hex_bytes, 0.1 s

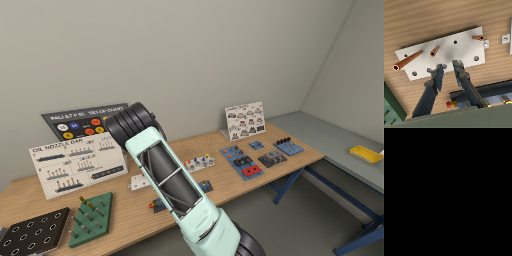R -240 669 498, 0 100 -1, 93 0 38, 27. Base. Camera 740, 0 55 83, 100 0 0

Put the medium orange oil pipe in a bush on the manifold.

8917CE831800800800CE6800800800
